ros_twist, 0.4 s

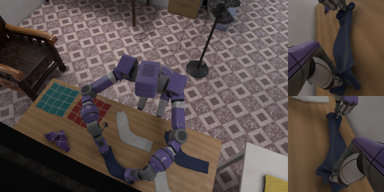R 597 -90 851, 0 0 -100, 60 80 0, 0, tips 15 38 125, 17 51 125, 7 45 63, -10 43 55. L 684 146 851, 20 4 -98, -18 98 0, 0, tips 15 -37 125, 17 -52 126, 6 -45 62, -10 -43 56. Base. Camera 826 286 2184, -47 -21 -86, -43 90 1

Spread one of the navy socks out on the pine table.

right_twist: {linear: {x: -0.025, y: -0.002, z: 0.134}, angular: {x: 0.00, y: 0.00, z: 0.00}}
right_gripper: {position: 0.000}
right_thumb: {thumb_x: 0.000, thumb_y: 0.000, thumb_z: 0.000}
right_index: {index_x: 0.000, index_y: 0.000, index_z: 0.000}
right_middle: {middle_x: 0.000, middle_y: 0.000, middle_z: 0.000}
right_ring: {ring_x: 0.000, ring_y: 0.000, ring_z: 0.000}
left_twist: {linear: {x: -0.030, y: -0.002, z: 0.133}, angular: {x: 0.00, y: 0.00, z: 0.00}}
left_gripper: {position: 0.000}
left_thumb: {thumb_x: 0.000, thumb_y: 0.000, thumb_z: 0.000}
left_index: {index_x: 0.000, index_y: 0.000, index_z: 0.000}
left_middle: {middle_x: 0.000, middle_y: 0.000, middle_z: 0.000}
left_ring: {ring_x: 0.000, ring_y: 0.000, ring_z: 0.000}
cmd_vel: {linear: {x: 0.000, y: 0.000}, angular: {z: 0.000}}
